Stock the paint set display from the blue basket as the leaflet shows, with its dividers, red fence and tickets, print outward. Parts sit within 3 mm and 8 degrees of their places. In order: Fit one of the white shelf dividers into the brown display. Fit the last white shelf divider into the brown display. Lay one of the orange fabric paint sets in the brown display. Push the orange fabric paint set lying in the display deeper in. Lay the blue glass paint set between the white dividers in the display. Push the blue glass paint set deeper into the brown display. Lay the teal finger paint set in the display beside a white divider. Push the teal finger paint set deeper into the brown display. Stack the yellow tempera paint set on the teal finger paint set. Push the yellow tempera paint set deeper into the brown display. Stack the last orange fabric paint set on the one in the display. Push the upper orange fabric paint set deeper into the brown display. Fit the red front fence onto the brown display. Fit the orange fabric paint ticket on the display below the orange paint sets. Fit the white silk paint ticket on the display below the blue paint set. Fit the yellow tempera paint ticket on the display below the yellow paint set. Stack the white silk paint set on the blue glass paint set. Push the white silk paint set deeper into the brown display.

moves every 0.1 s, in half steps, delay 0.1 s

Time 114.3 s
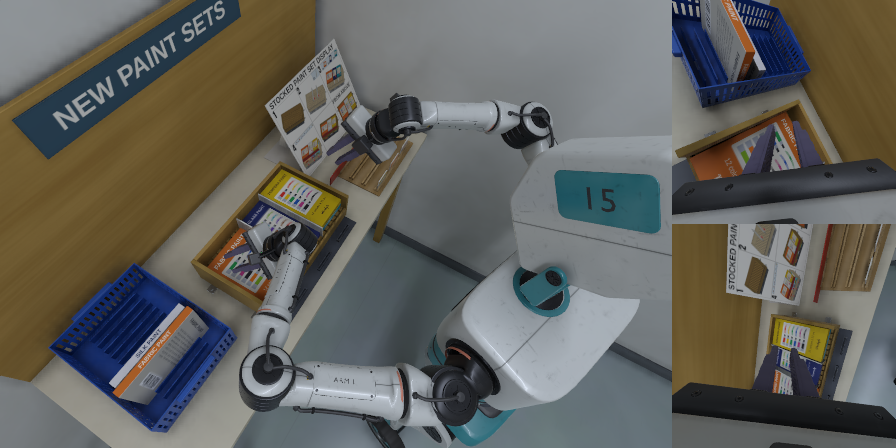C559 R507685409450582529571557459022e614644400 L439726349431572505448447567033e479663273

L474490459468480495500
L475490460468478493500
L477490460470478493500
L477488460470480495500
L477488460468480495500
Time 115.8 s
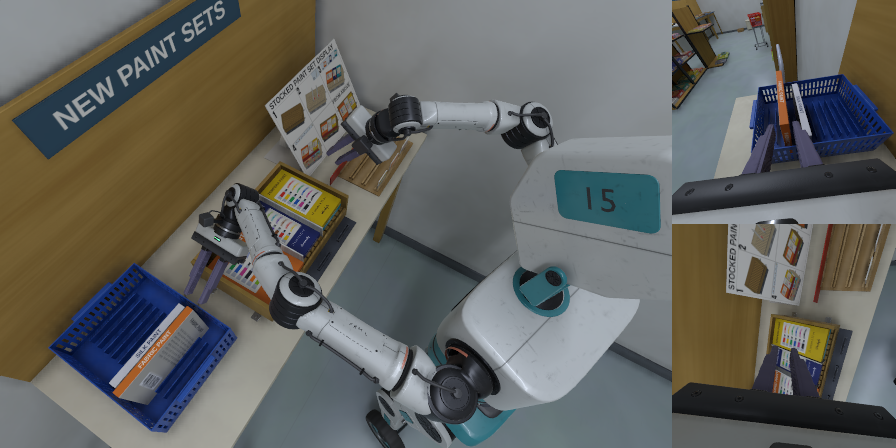C559 R507685409450582529571557459022e614644400 L425719323457557430415500553033e488668305

hold
hold
L491514489
L484530476502500500500
L479536468
L477534466
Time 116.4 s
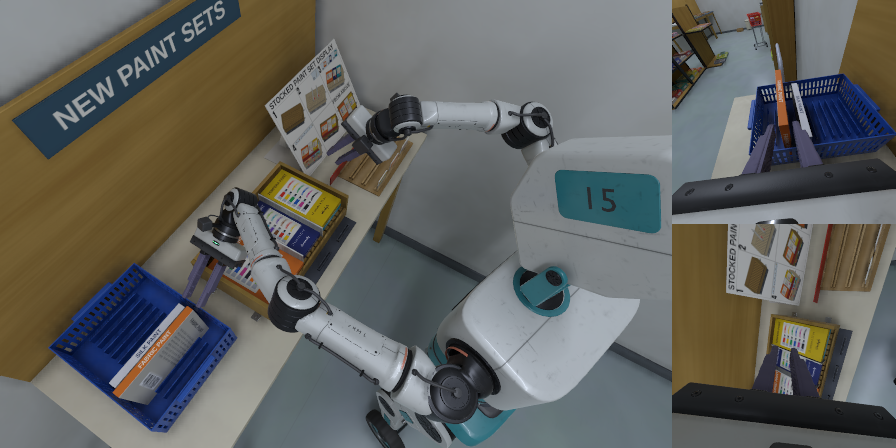C559 R507685409450582529571557459022e614644400 L422723320457558431415500553033e486670301

L477532464e488506479
L479528466
L484520474
L491514485
L497508492
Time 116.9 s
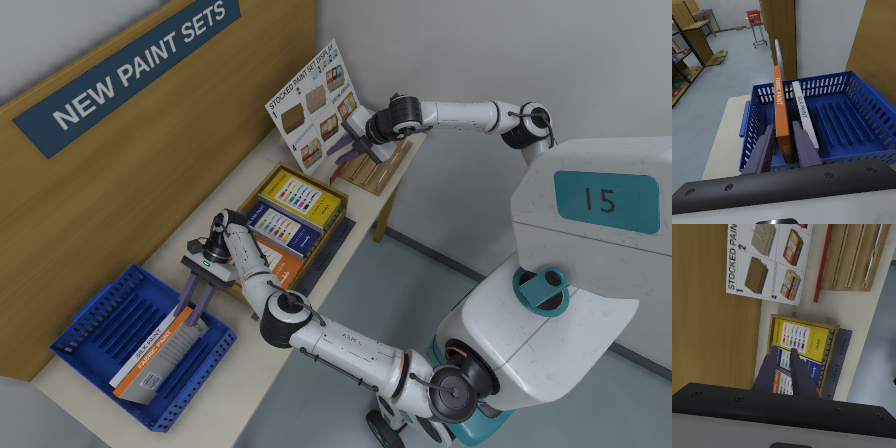C559 R507685409450582529571557459022e614644400 L417730312457558431415499553033e484671296

L498502498
hold
L500500502500500500482
hold
hold
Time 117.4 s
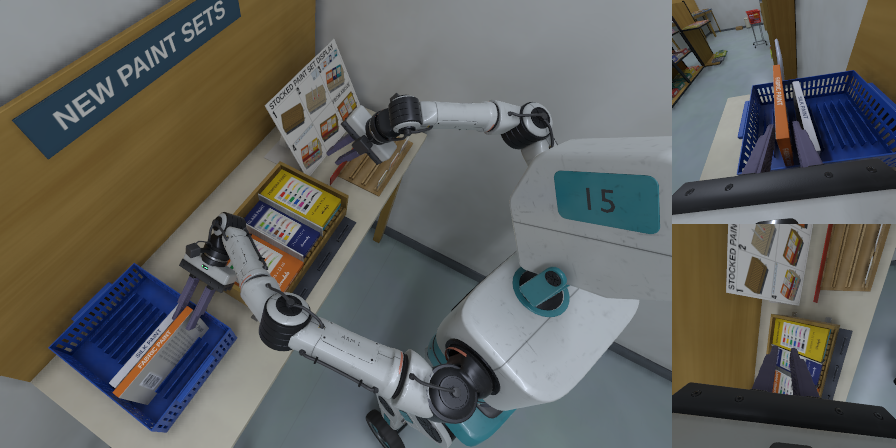C559 R507685409450582529571557459022e614644400 L417731311457558431415499553033e484672296

hold
hold
hold
hold
hold
L500474500
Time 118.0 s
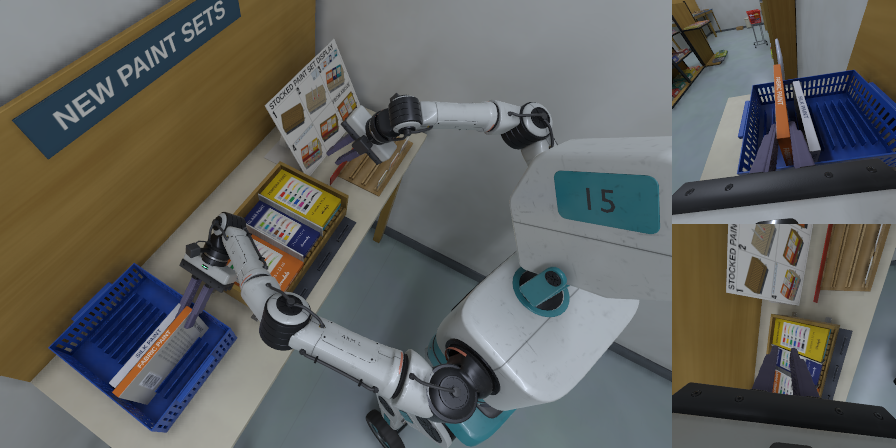C559 R507685409450582529571557459022e614644400 L417731311457558431415500553020e484672296

L500446500
L498414500
L500396500498500502500
L498390504502502502500
L493396511506504505500e509446493
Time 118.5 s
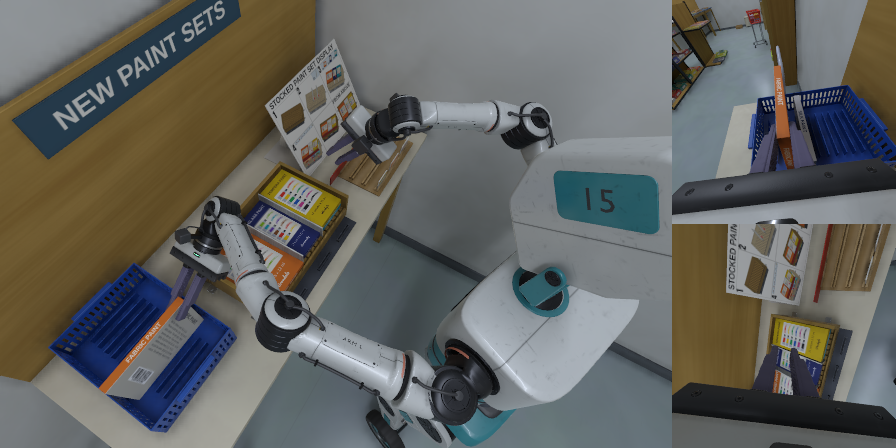C559 R507685409450582529571557459022e614644400 L416709312457560432415499553020e484661293

L486410525513512507500e507448487
L481428536519518508500e504458478
L478448542523520508500e500470474
L476458542525518510500e500476474
L479466538521516510500e500484476
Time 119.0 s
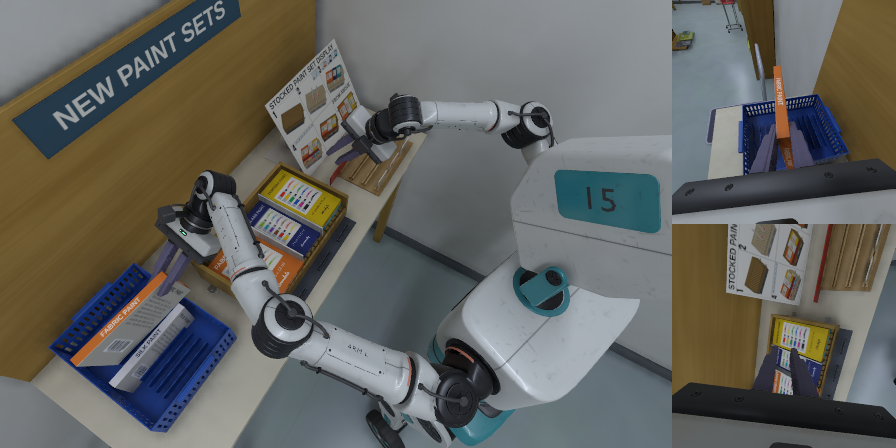C559 R507685409450582529571557459022e614644400 L411691321444569453425482563020e484650287

L485472531517514508500e498488480
L490480523512510505500e499492486
L493488513508506503500e501496492
L497492506502502504500
hold
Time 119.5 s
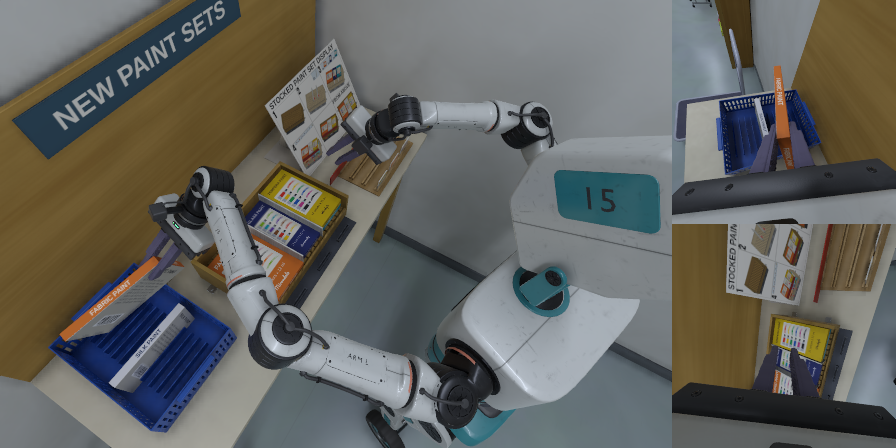C559 R507685409451582529571557459022e614644400 L408687326439571466431472567020e484648283

hold
L500498500
hold
B491500500
B476500500
B461500501
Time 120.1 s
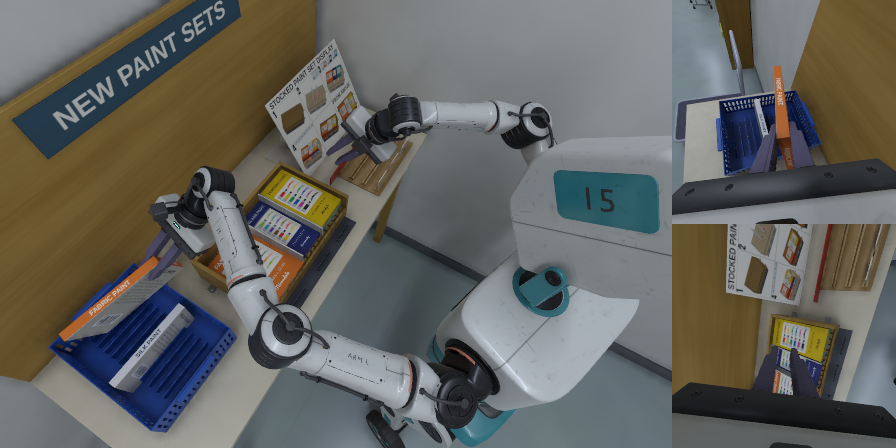C559 R508686408451582529571557458022e617644397 L409688325439571465431473567020e487649280

B452500501
B453500501
B462500500
B478500500
hold
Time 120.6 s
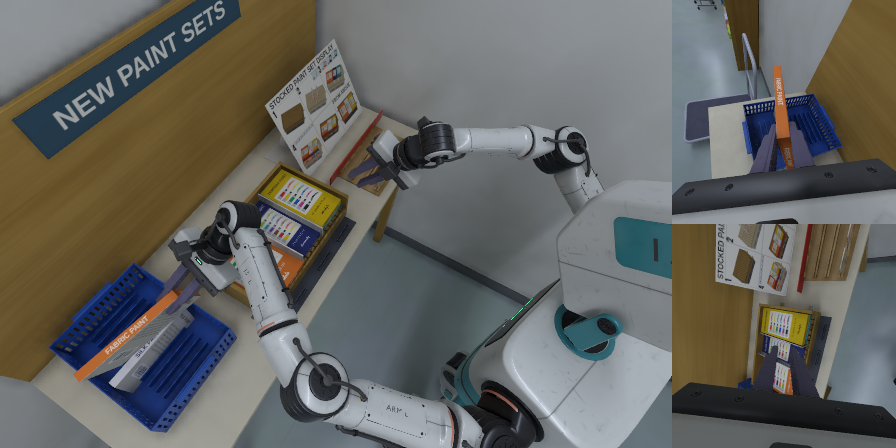C559 R523684388450582529571558459022e629644380 L424687306438571466431472567020e500648262

hold
hold
hold
hold
hold
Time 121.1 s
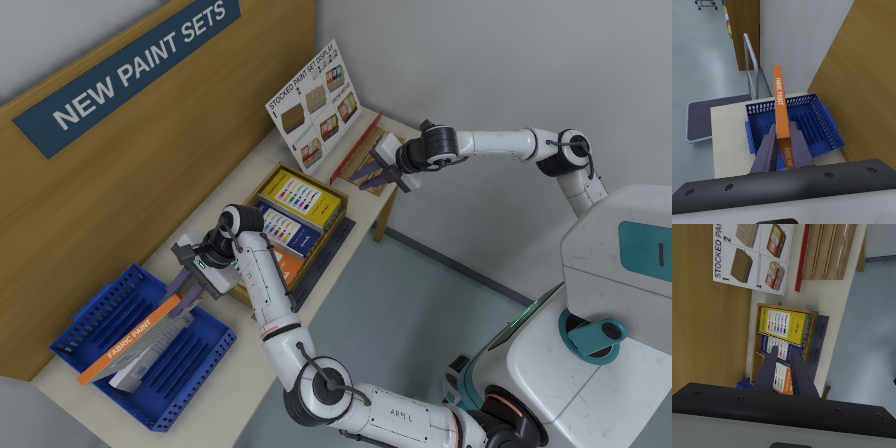C559 R522685389450582529571557459022e629644380 L424687306439571466431472567020e500648263

hold
hold
hold
L509500511506506505500
L518506522513512507500
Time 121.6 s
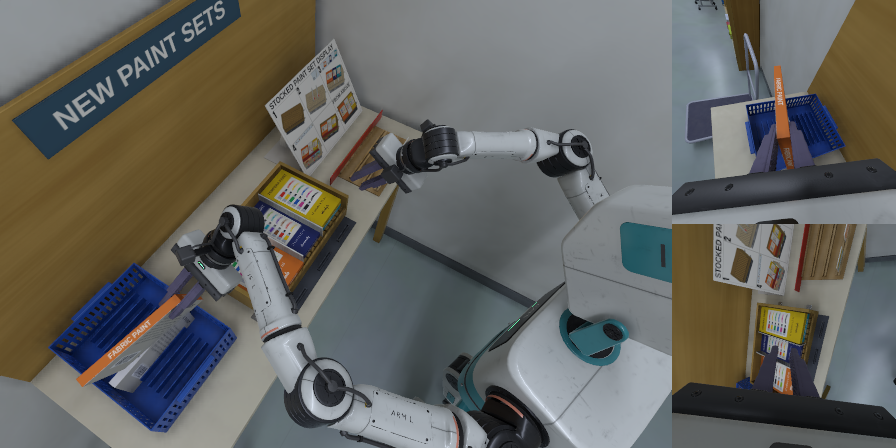C559 R522685389450582529571557459022e629644380 L424687306438571466431472567020e499648261

L527508531521516508500
L535510535525518508500
L539510540527520508500
L539512540527520508500
L537512539527520508500
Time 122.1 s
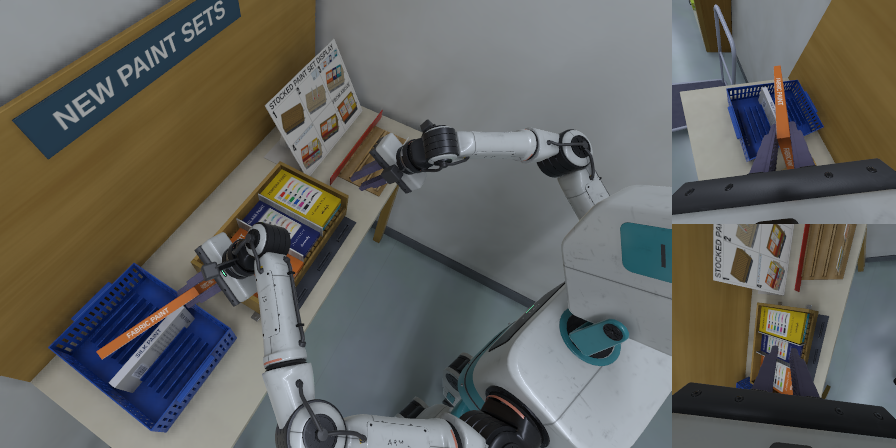C559 R522685389450582529571557459022e629644380 L432690316430571495446451569020e497652245

L537512537527522508500
L537516535527522508500
L537518531527520508500
L538522527527520508500e503526448
L538524523527520508500
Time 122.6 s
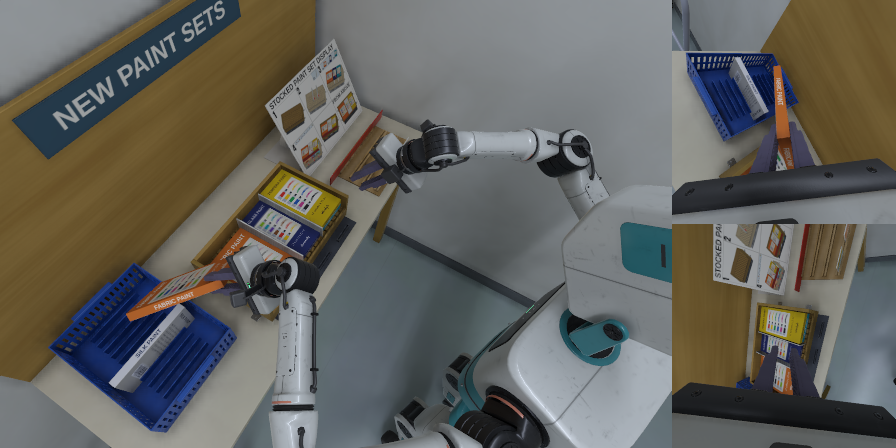C559 R522685389450582529571557459022e629644380 L442695325427562528464430562020e496660230

L536528519525518508500
L537532515525518508500
L537534513527520508500
L537534509527520508500
L536536507525520508500
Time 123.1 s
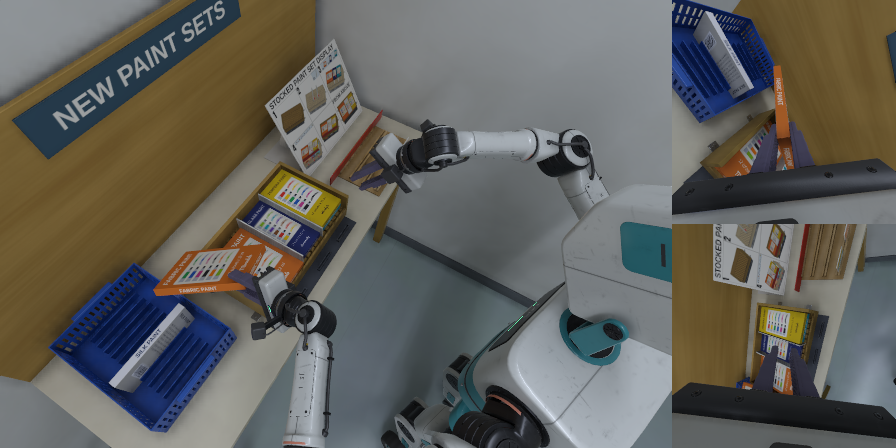C559 R522685389450582529571557459022e629644380 L452704330431546556480414547020e499670216

L536540505525518508500
L536542503525518508500
L536540503525520508500
L536540501525518508500
L536540501525518508500
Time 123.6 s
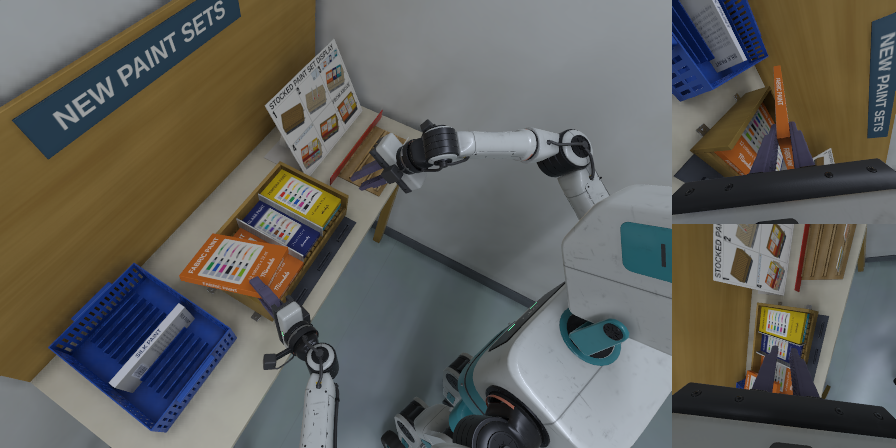C559 R523685389450582529571557459022e629644380 L462716331441525577494404526020e503677208

L538538503525518508500
L536538501525518508500
L534532501523518508500
L532528501520516506500
L522516502516510505500
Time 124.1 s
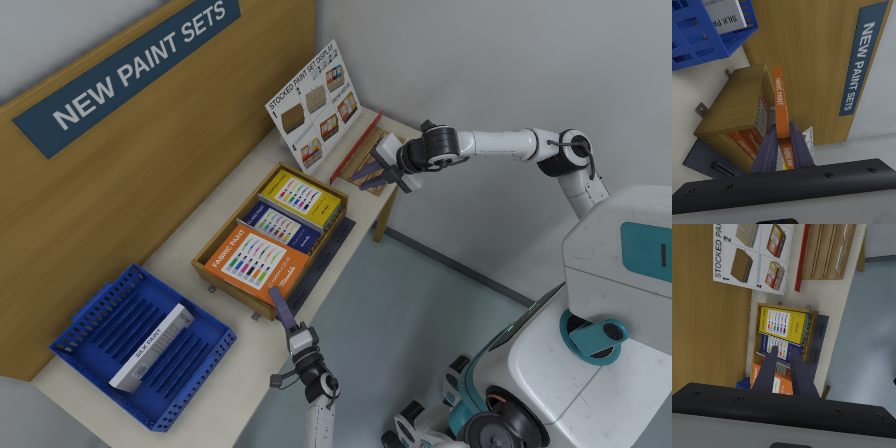C559 R522685389450582529571557459022e629644380 L472728332455503589503400505020e501681212

L514510501510506503500
L506500501
L504496500
L502494500504500502500
hold
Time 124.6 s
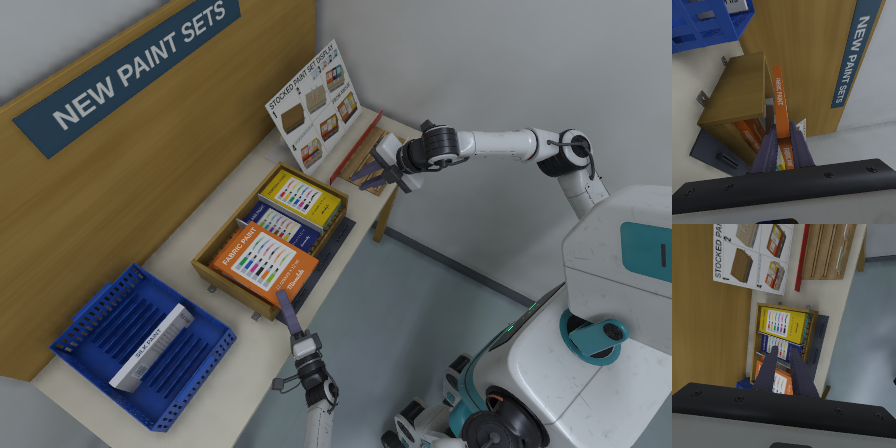C559 R523685389450582529571557459022e629644380 L475730332458499591504400500020e500682213

L500498500
hold
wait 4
L502494500
hold
hold
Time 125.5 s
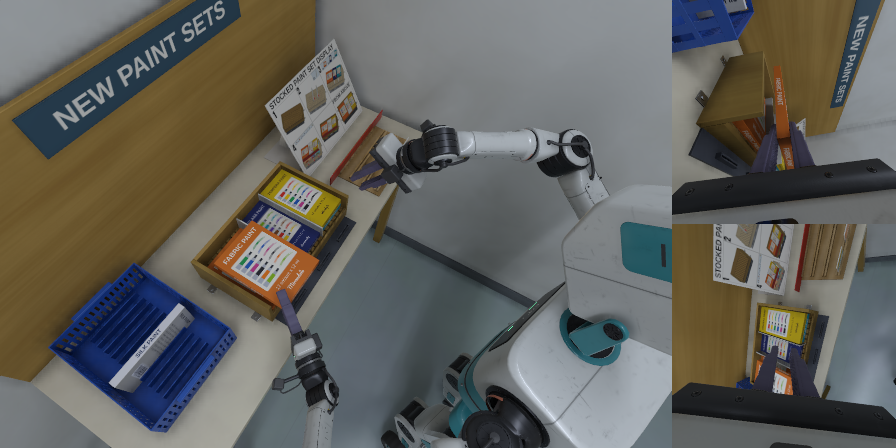C559 R523685389450582529571557459022e629644380 L475730332459498591504400500020e501682213

hold
L500502500504498502500
L500510498506496503500
L502520498e490508527
L502526500e490506525
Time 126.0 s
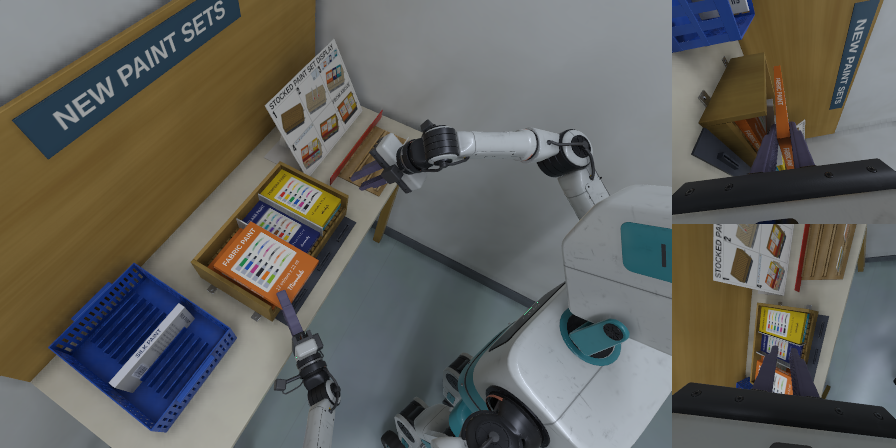C559 R523685389450582529571557459022e629644380 L475733331457497590504400498020e499684216

L500526502e494516520
L500530500e499524512
L500528498500500496500e499516508
L502522498497500492500
L502512500497500492500
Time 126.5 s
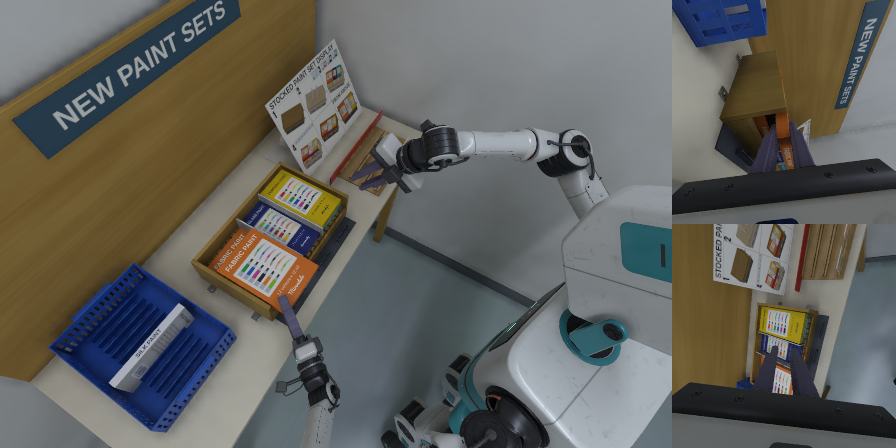C559 R522685389450582529571557459022e629644380 L475741332457500590501400501020e499687218

L500506500498500496500
L498502500502500498500
L500498500506500501500
hold
hold
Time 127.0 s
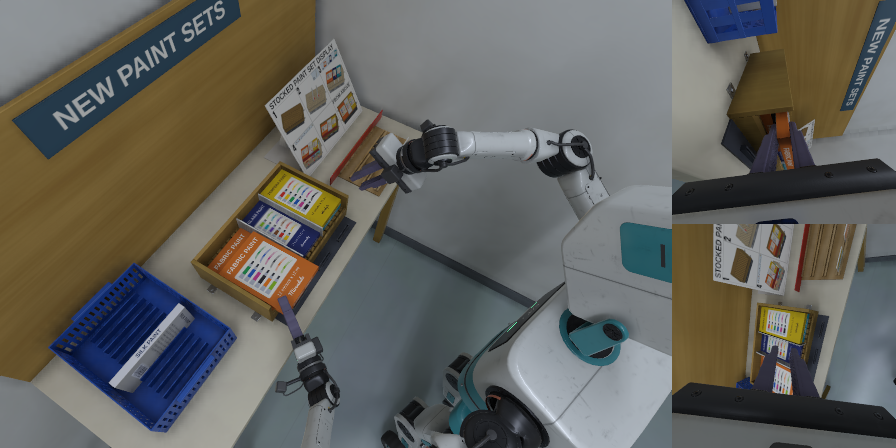C559 R522685389450582529571557459022e629644380 L475742332457502590498400501020e499687219

hold
L500498500502500500530
hold
L500496500
hold
hold
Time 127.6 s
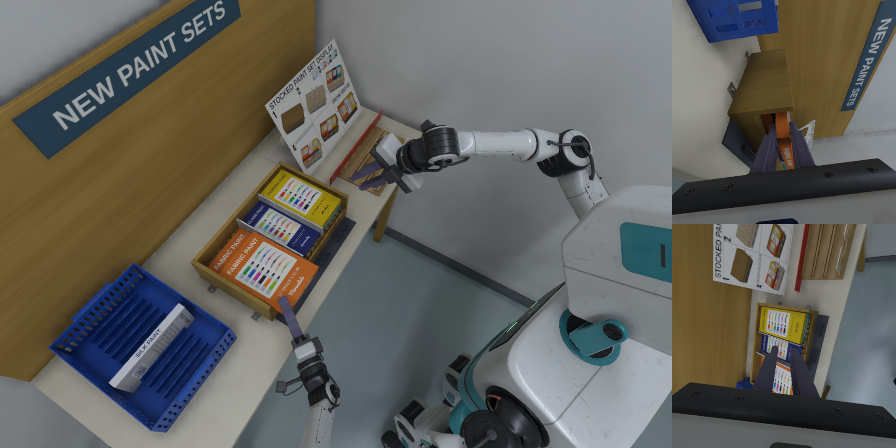C559 R523685389450582529571557459022e629644380 L475742332457502590497400501041e499687218

hold
L511502493
L528502484
L547502472
L565502464
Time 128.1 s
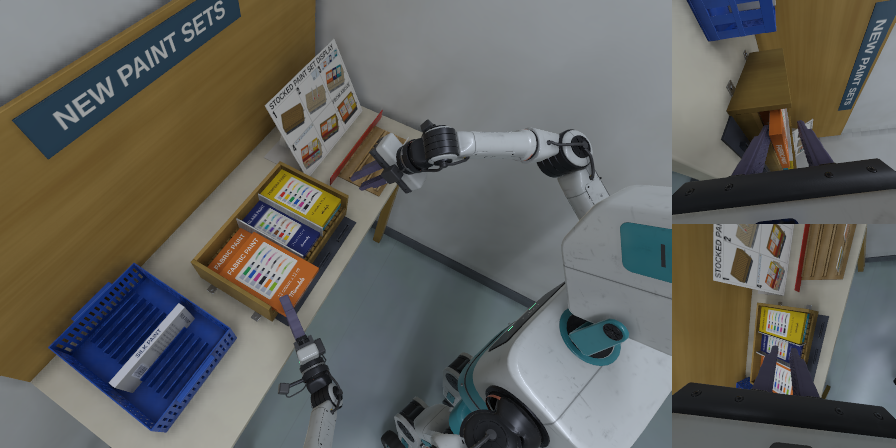C559 R523685389450582529571557459022e629644380 L479742329457501590498400500050e500687216

L568506484498502498462
L552512529496502496500
L537518560e481522561
L527518561498502496500
L514512543
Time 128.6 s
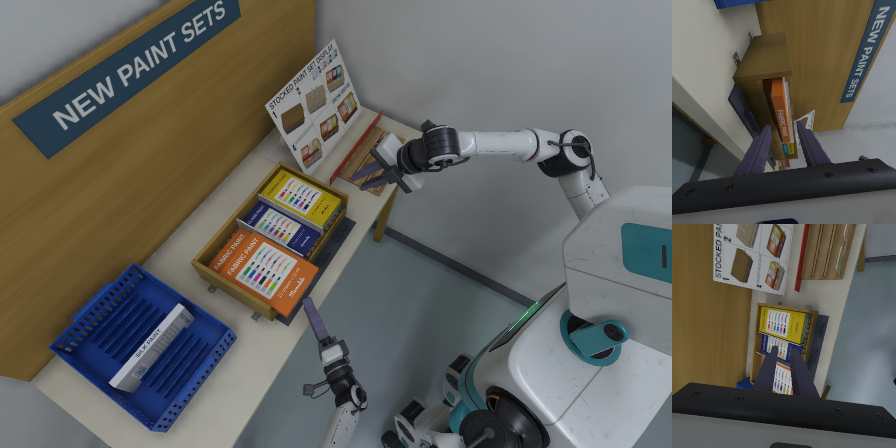C559 R523685389450582529571557459022e629644380 L493745334458504591495400502024e498691225

L502506524
L491502513498500500500
L489500509
L490500505
L490500505
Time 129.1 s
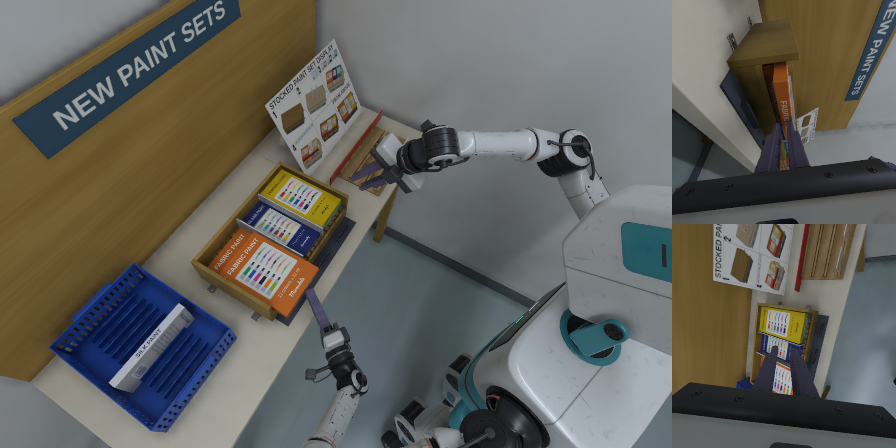C559 R523685389450582529571557459022e629644380 L493746339458505591494400503012e497692228

L490500505
L487500507
L489500507
L490500505
L490500505
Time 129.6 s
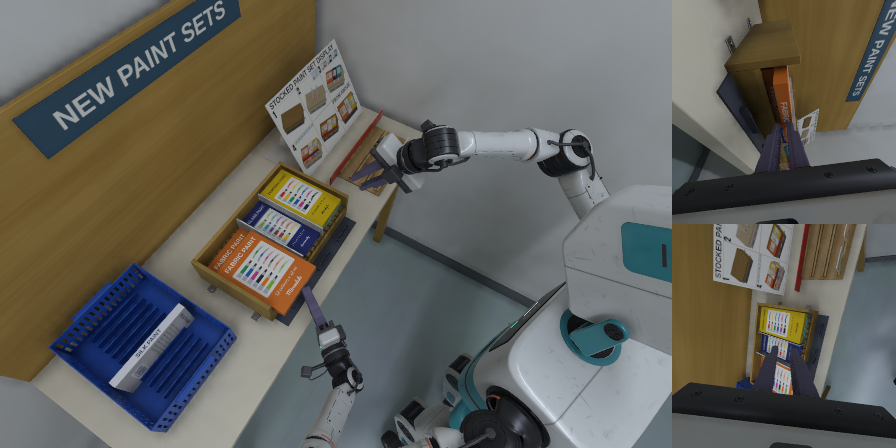C559 R523685389450582529571557459022e629644380 L490746341458505591494400503012e497692228

L488500505
L487500507
L489500507
L490500505
L490500505
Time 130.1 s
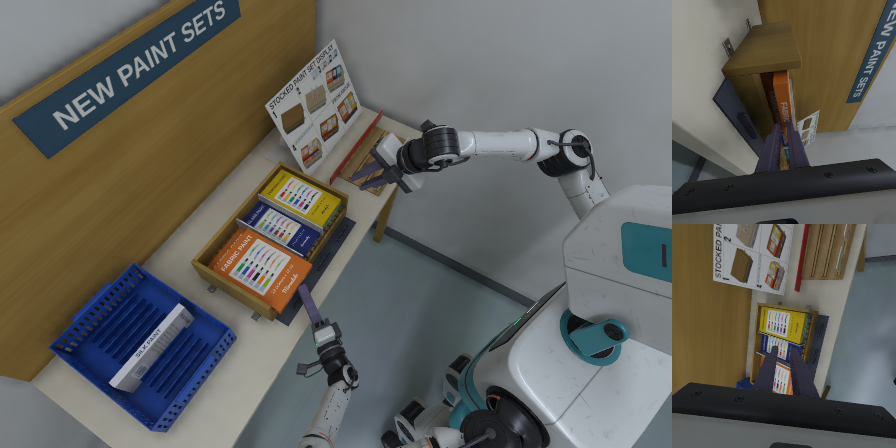C559 R523685389450582529571557459022e629644380 L487746342458505591494400503012e497692229

L487500507
L487500507
L489500507
L489502507
L490502505
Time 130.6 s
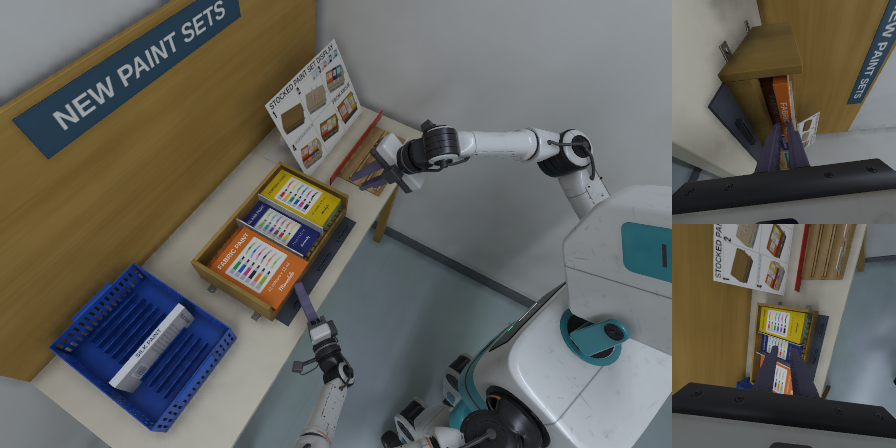C559 R523685389450582529571557459022e629644380 L485746344458505591494400503012e496692229

L490502505
L489502507
L489500507
L490500505
L490500505
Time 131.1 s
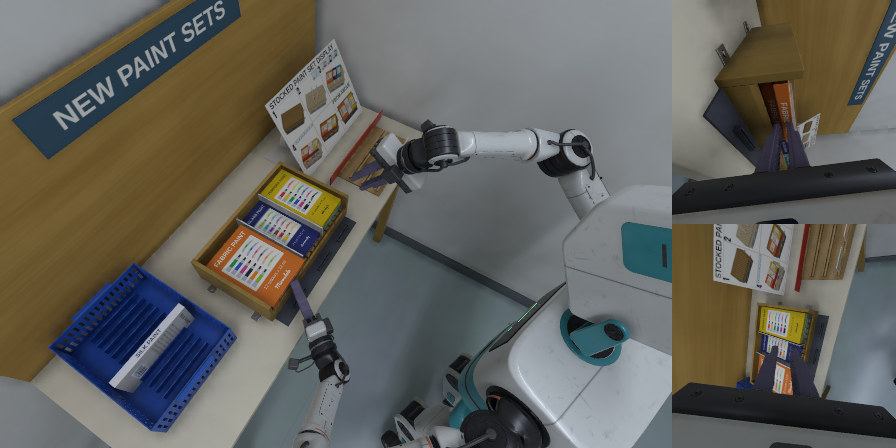C559 R523685389450582529571557459022e629644380 L482746345458505591494400503012e496691230

L487500507
L487502507
L490502505
L492502503
L494500503
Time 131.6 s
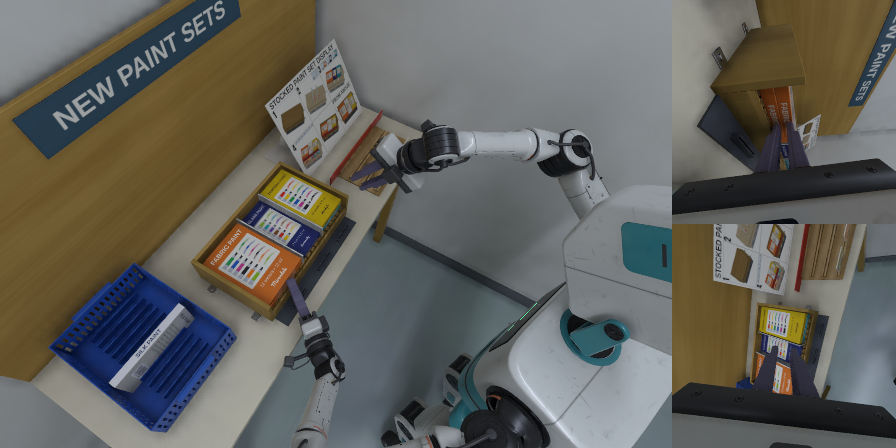C559 R523685389450582529571557459022e629644380 L479746347459505591494400503012e496692231

hold
L498500502
hold
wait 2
R521508510498502498500 L502496496
R546518522496504496500 L507492493e499490494
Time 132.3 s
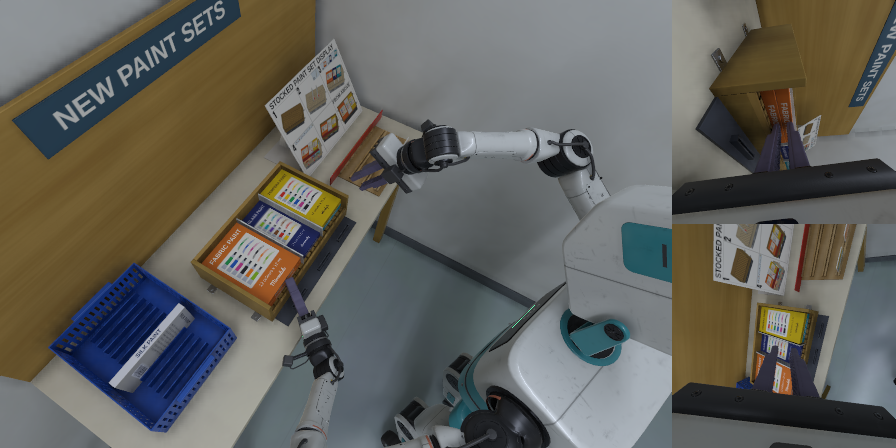C559 R524685389451582529571557458022e630644381 L479746346458505591494400503012e496691231

R569528532493506493500 L513488487
R583532538491508491500 L518486483
R591534542491508489500 L518484480
R593536542491508489500 L514478475498500500533
R593536542491508489500 L506472474494498499500
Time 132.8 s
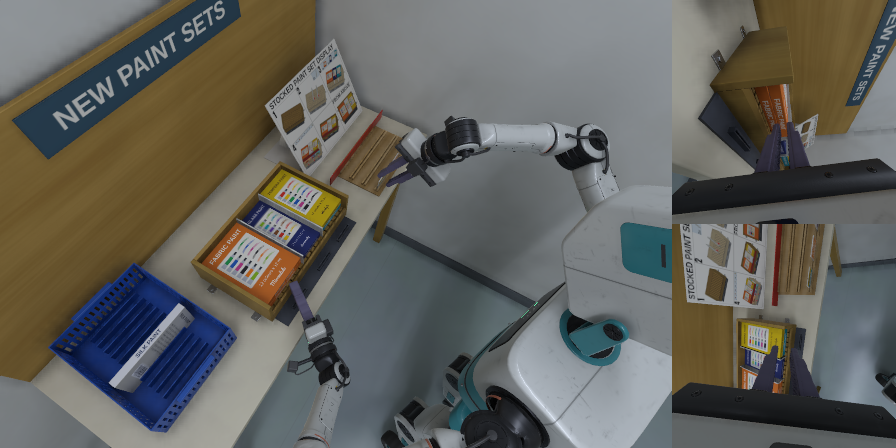C559 R546694400459588526572548450022e648648390 L483741341458506591494400504012e497688225

R591536540491508489500 L498470474492496499500
R591536540491508489500 L488472477490494499500
R591536540491508487500 L478472482488494501500
R591534542491508489500e564510506 L473474484488494501500
R591534542491508489500e564514504 L471476483486494501500
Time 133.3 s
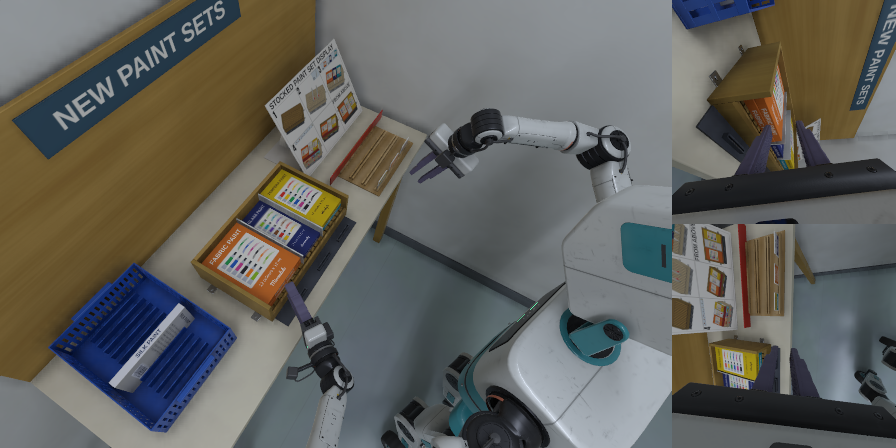C559 R571704411470593521572537441022e666653394 L479734335453515587493401514045e500682215

R593534540491508489500e558520503 L473476484486494499500
R591534540491508489500e558520499 L471474485488492499500
R591534542491508489500 L471474485488492501500
R591534542493508489500 L471476483486492501500
R593534540493508489500 L473476484486494499500
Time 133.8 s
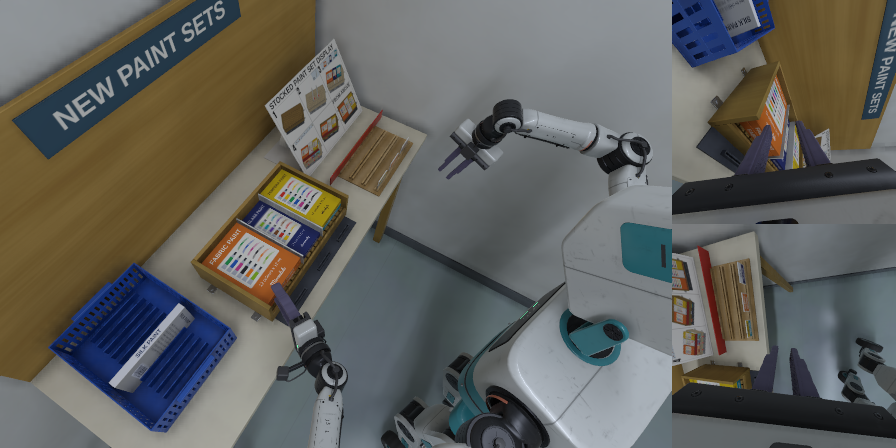C559 R597713422480597515570525433022e682659394 L471727331448526581492404526045e503678208

R593534540491508489500 L473476484488494499500
R591534540491508489500 L475476486490494501500
R591534540491508489500 L477480488490494501500
R591534542493508489500 L479482488490494499500
R591534542493508489500e529510491 L481484488490494499500
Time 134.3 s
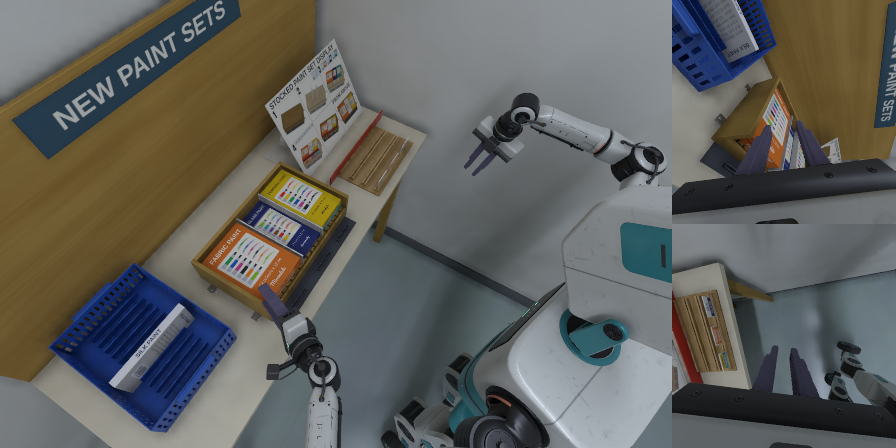C559 R622722434490599508566512426022e693665391 L465721327444535575490407535045e505677204

R591534540493508489500e523504492 L485488491492496499500
R587530538493508489500 L487488493494496499500
R575526533493506491500 L489490493
R560522527495506491500 L492492495496498500500
R540516520497504494500 L494496495
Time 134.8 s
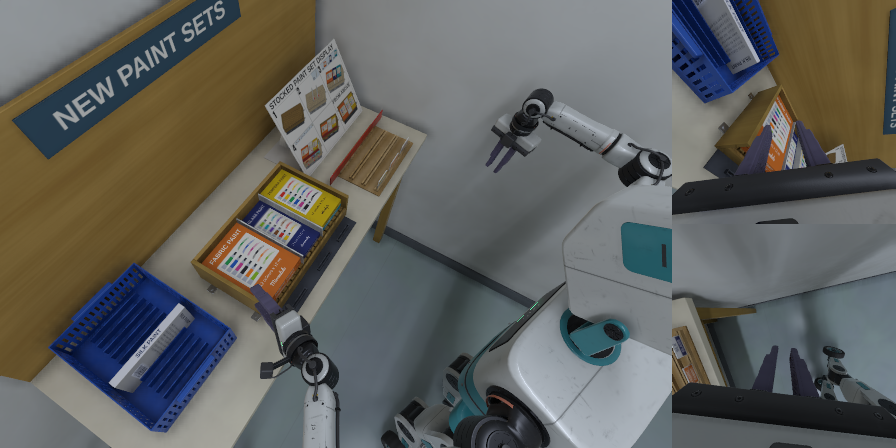C559 R643730443498600501562502421022e698667390 L461718325442539571488409540045e505676204

R525510512498502496500 L496496498
R512504505
hold
R500500500
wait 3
L500502500
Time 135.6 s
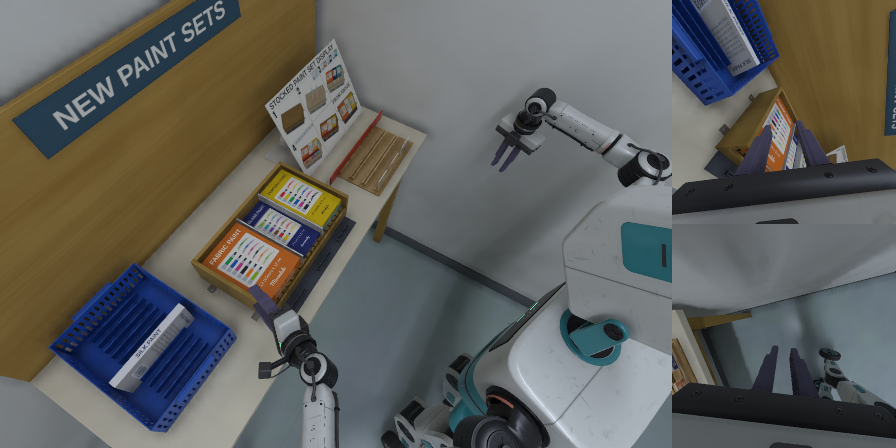C559 R647732445500600500561500421022e698667390 L461717325442539571488409541045e505676203

hold
L500502500498500502500
hold
L500500500500500500500
hold
B503500504
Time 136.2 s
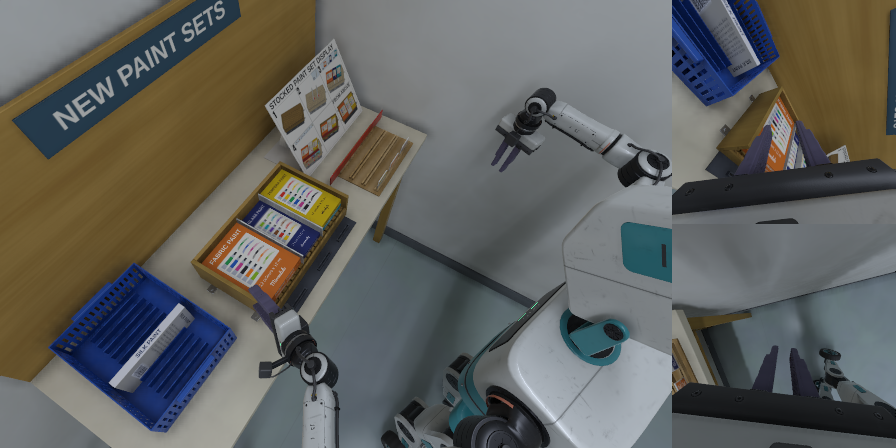C559 R647732445500600500561500421022e698667390 L461718325441540571489410541045e505676204

B510500515
B520501531
R494502501 B530501546
L496504500 B538502557
R496500502 B543502565
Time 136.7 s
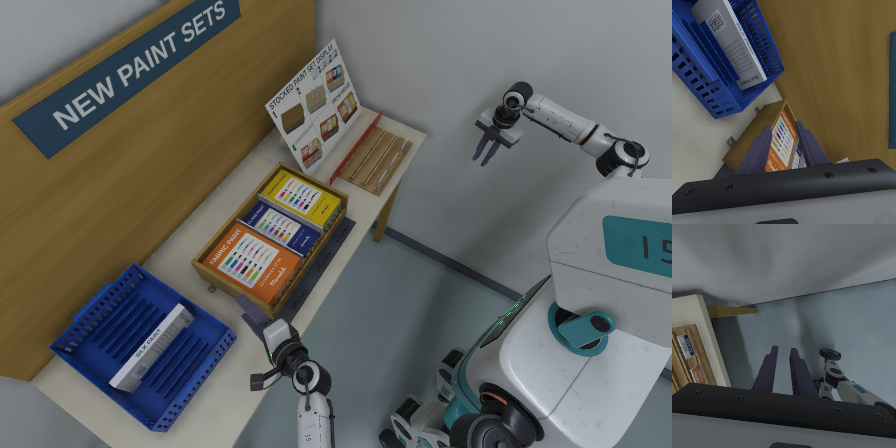C559 R621731454500600500569500428022e673667407 L450717314434539564484410540045e507676197

L498500498 B545503569
B544503568
B541503562
B535502553
B527501542
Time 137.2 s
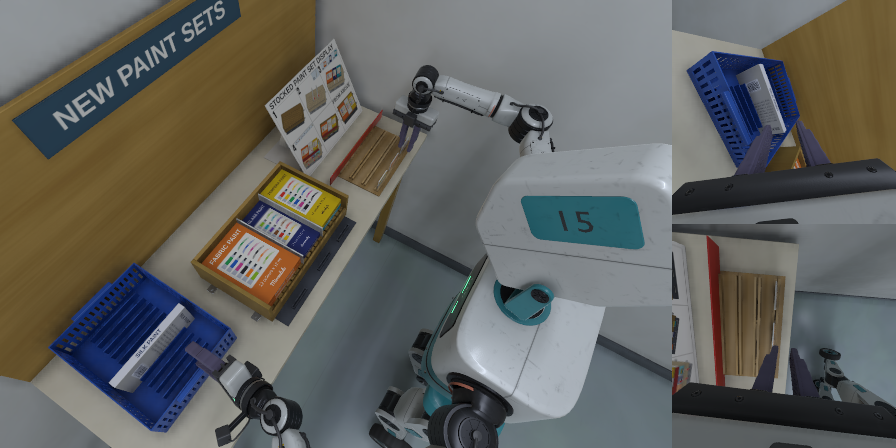C559 R560732464501600500585500447022e623667431 L428718286421540546475410535045e513676187

L502498500 B517500527
R504498500 L502498502 B507500511
R508498501 B510500499
R506500501 B523500494
L496504504 B539500492
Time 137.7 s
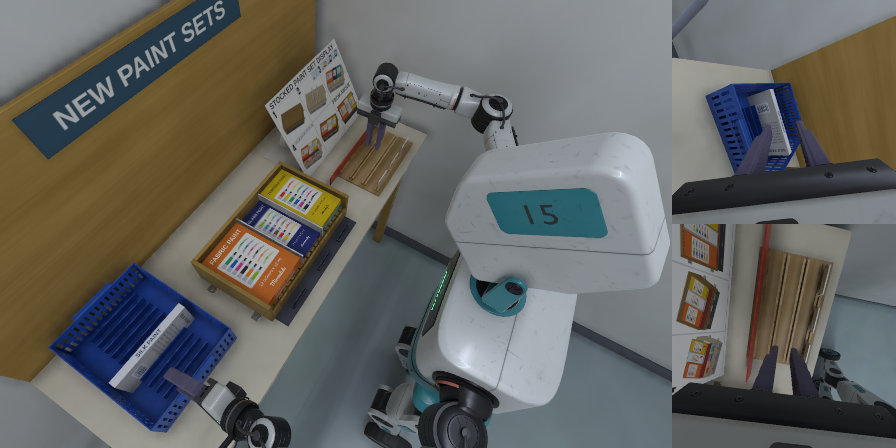C559 R543731465500600500588500453022e610667436 L422717279418539541473409533045e510676188

B548500491
B547499491
B536499493
B519500497
hold
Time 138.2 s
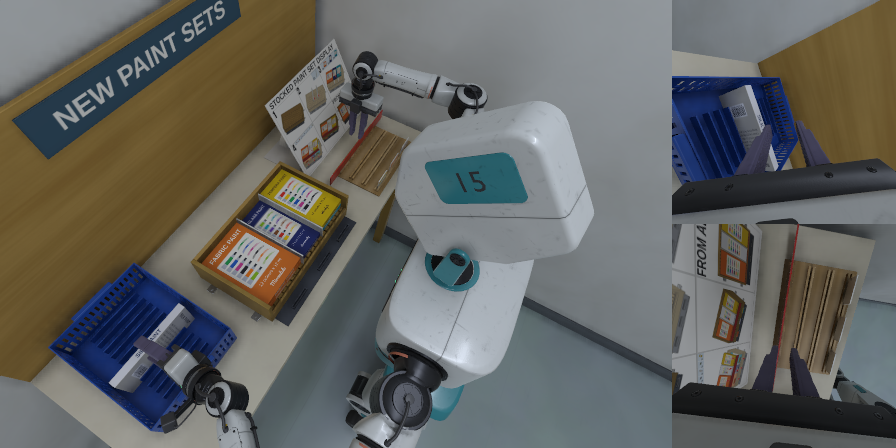C559 R528732478500600500587500450022e596667446 L401718296419540543473410534045e488676201

hold
hold
hold
hold
hold
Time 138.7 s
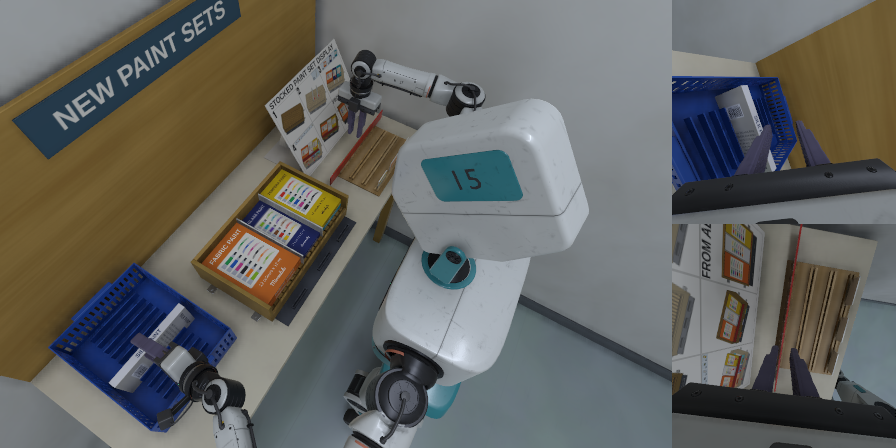C559 R528732477500600500587500450022e596667446 L402718295419540543474410534045e489676200

R502502500
R504510504
R505522509500502500500
R505534507
R504542502
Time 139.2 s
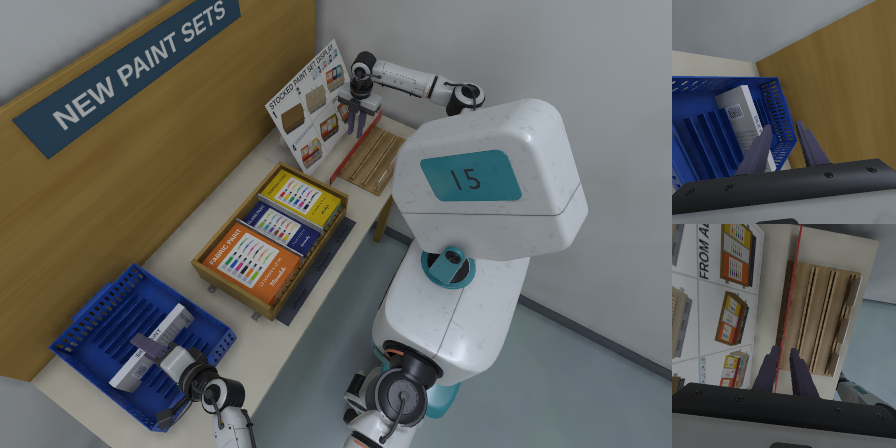C559 R529735478500600500586500450022e596669446 L401718295419540543474410534045e489676200

R502534502
R500522502
R500510500
hold
hold
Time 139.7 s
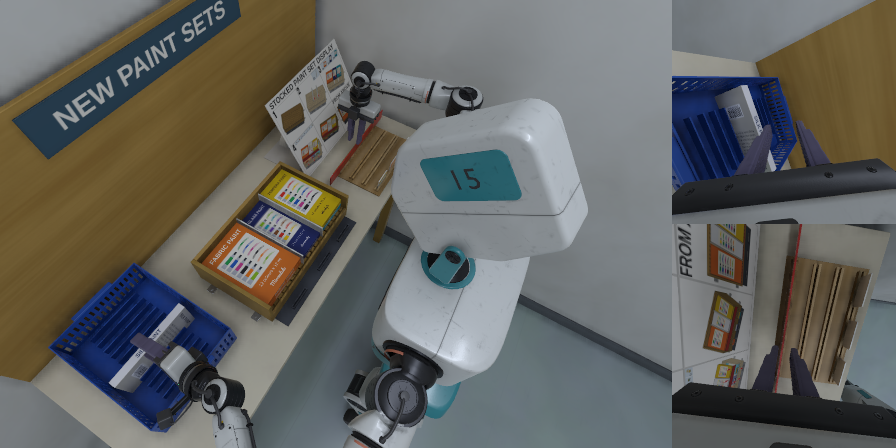C559 R529741479500600500586500449022e596670446 L401718295419540543474410534045e489676200

hold
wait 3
R507510515
R513520529
R519530536
R519534538
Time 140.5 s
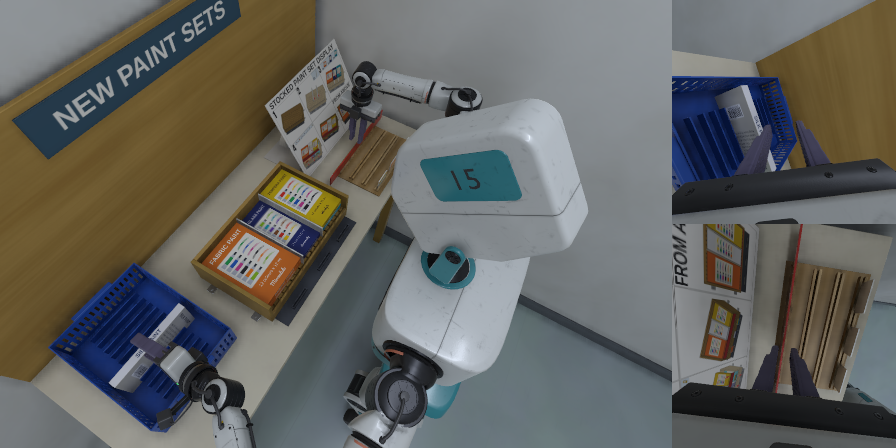C559 R531745484500600500586500449022e596672446 L401718295419540543474410534045e489676200

R515538529
R510536519
R505530510
R502520504
R500508502
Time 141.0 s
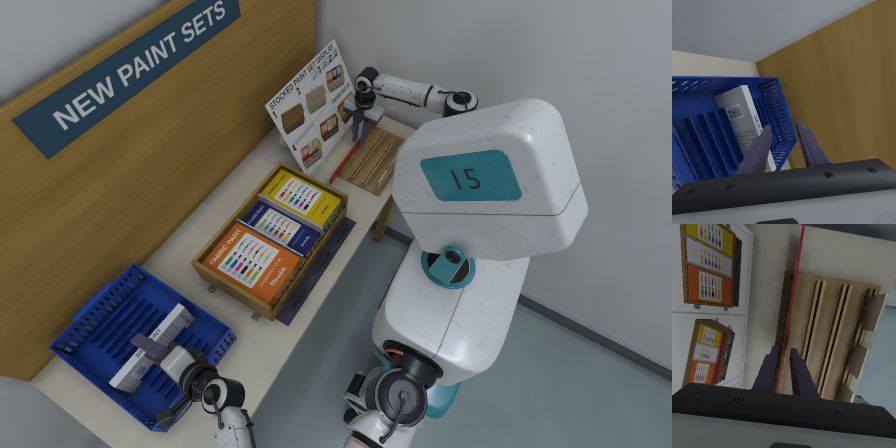C559 R534754489500600500586500449022e595675446 L401718295419540543474410534045e489676200

hold
R500500500500500500478
hold
hold
hold
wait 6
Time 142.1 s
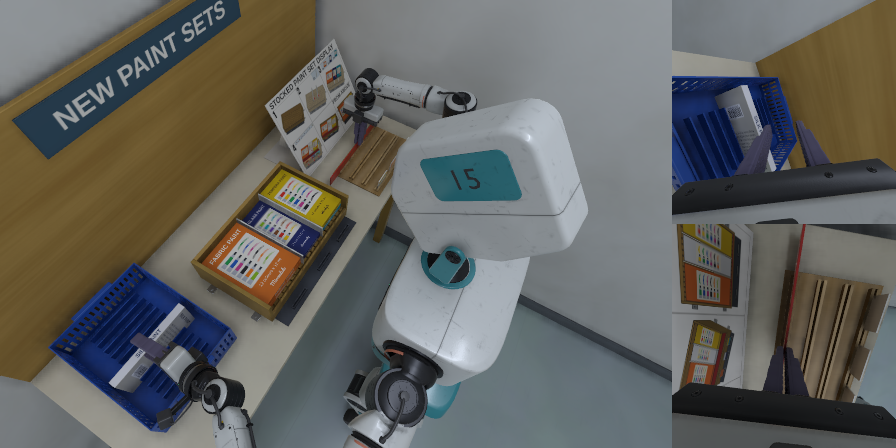C559 R534754489500600500586500449003e595675446 L401718295419540543474410534045e489676200

hold
hold
R500476500
R500448498
R503424492
R505412484
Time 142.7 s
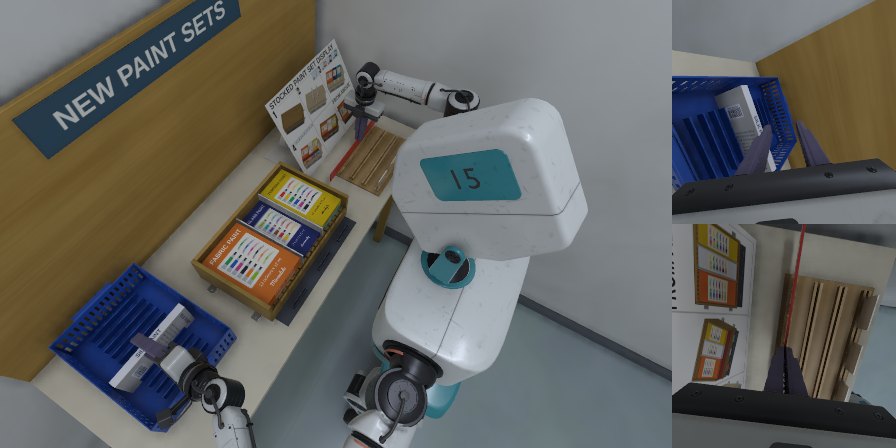C559 R534744488500600500586500449003e596672446 L401718295419540543474410534045e489676200

R508404477
R505404466e523470494
R495424443e518474496
R483450418
R476476406
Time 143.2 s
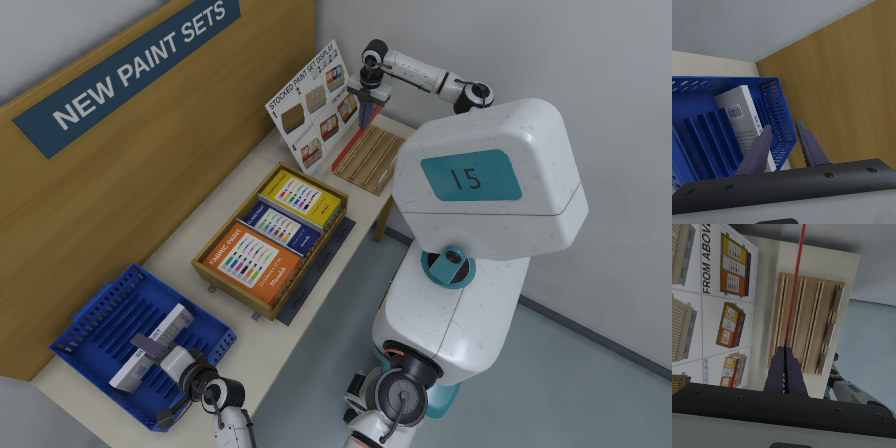C559 R533723475500600501586501449003e602666445 L401717295419540543474410534045e489676200

R471492401
R467500399
R467502397
R467500397
R467500397e476484500
